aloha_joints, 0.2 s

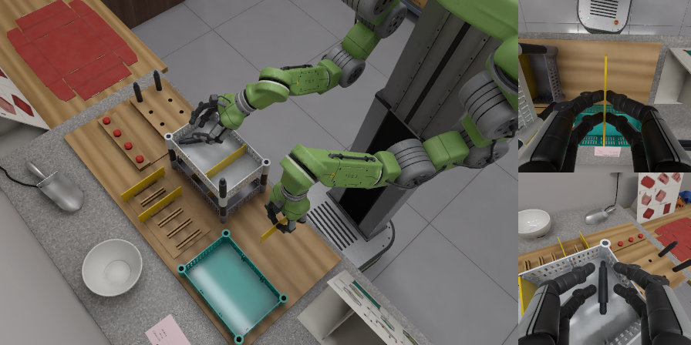R joints -5 -40 62 98 128 92 -98, 518 -261 195, 66 -35 -66, -36 -92 12, 25, tips 19 -21 146, 18 21 146, -18 21 147, -18 -21 146. L joints -19 -17 81 54 64 -154 0, 480 69 177, 7 1 -100, -12 99 0, 0, tips 18 6 145, 18 -6 146, -18 -6 146, -18 6 145. Torso joints 838. Base. Camera 822 337 1184, -32 -36 -88, -82 57 6
[-0.329, -0.294, 1.419, 0.948, 1.112, -2.696, 0.005, 0.00, 0.018, 0.006, 0.145, 0.018, -0.006, 0.146, -0.018, -0.006, 0.146, -0.018, 0.006, 0.145, -0.088, -0.697, 1.081, 1.705, 2.231, 1.612, -1.711, 0.20, 0.019, -0.021, 0.146, 0.018, 0.021, 0.146, -0.018, 0.021, 0.147, -0.018, -0.021, 0.146, 0.838, 0.000, 0.000, 0.000]

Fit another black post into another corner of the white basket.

[-0.331, -0.289, 1.416, 0.946, 1.111, -2.694, 0.005, 0.00, 0.018, -0.019, 0.128, 0.018, 0.034, 0.116, -0.018, 0.032, 0.116, -0.018, -0.032, 0.117, -0.088, -0.695, 1.079, 1.703, 2.232, 1.610, -1.710, 0.20, 0.019, -0.021, 0.146, 0.018, 0.021, 0.146, -0.018, 0.021, 0.147, -0.018, -0.021, 0.146, 0.838, 0.000, 0.000, 0.000]
